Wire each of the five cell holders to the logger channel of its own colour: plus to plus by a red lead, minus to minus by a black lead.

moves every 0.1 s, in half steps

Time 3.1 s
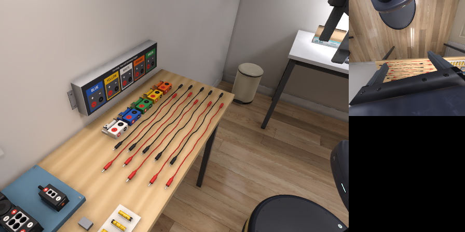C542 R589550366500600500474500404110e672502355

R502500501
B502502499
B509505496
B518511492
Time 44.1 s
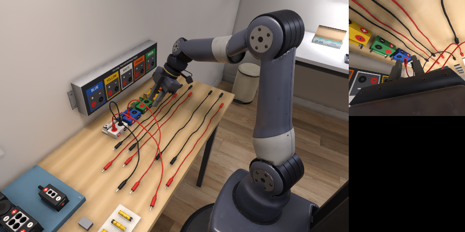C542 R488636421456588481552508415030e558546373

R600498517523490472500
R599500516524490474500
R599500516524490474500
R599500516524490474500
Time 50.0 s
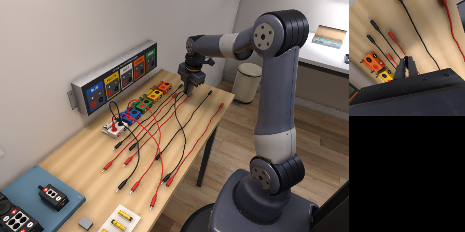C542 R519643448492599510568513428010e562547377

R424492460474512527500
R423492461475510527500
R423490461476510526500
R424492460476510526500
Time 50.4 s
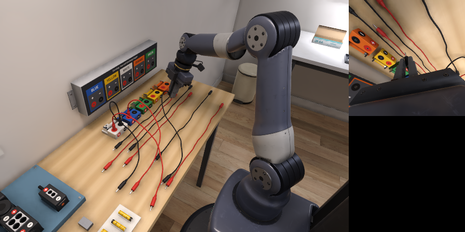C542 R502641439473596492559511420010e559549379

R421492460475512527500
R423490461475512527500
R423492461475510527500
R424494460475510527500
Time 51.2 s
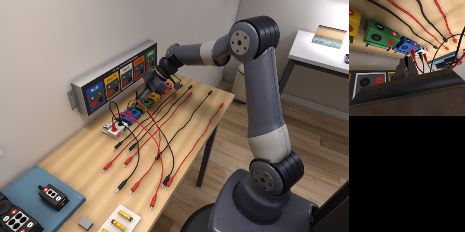C542 R470640423438572470544500410010e551553383

R488518493
R497516498499500502500
R499510497
hold
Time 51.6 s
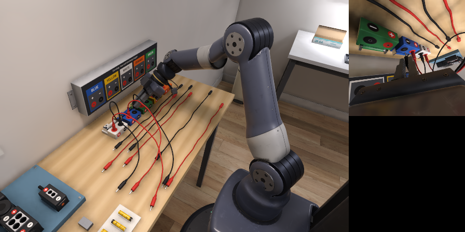C542 R468643422436570469544499410010e549555385

R503500499
hold
hold
hold
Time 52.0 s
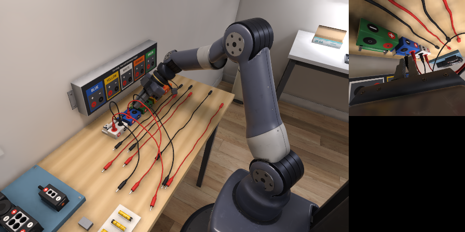C542 R468643422436570469544499410010e549555385

hold
hold
R500504500502500501500
R500510500
R500512500
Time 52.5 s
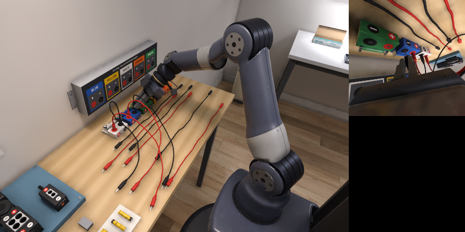C542 R468644422436570469544500410010e549555385

R500510500
R501510498
R501512498
R501516498
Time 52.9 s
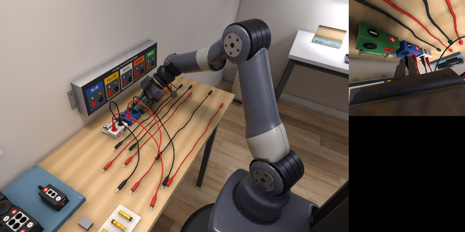C542 R468647423436570469544500410010e548556386

R501520498501500498500
R501520498
R500526500
R500524500
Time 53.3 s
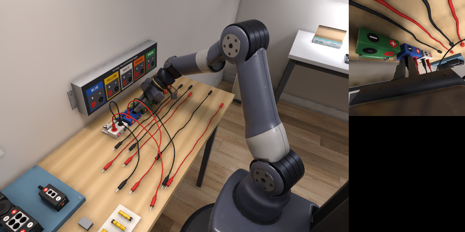C542 R468649423435570469544501410010e547557387

hold
R501512498
R501504498
hold
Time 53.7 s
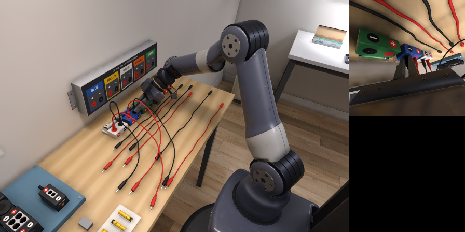C542 R468649423436570469544500410010e547557387

R501502498
hold
hold
R501502498501500498510
R501502498501500498507
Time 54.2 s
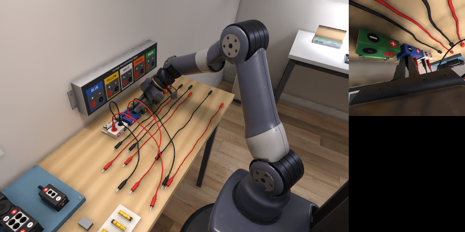C542 R468649422436571469544500410015e547557387

R500500500
hold
R506492501
R511480504
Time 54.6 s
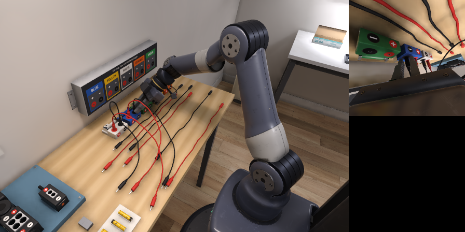C542 R468649423437571470544500410017e547557387

R520468509504498497500
R526462515509496491500
R533464519515494485513
R539466524519492479500
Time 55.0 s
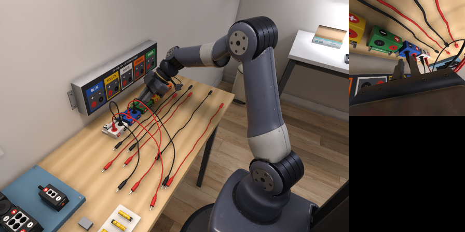C542 R473642426442577473546504411019e551553383

R543470529523490476500
R547478531524490474500
R548486534524490474500
R548492536524488474500
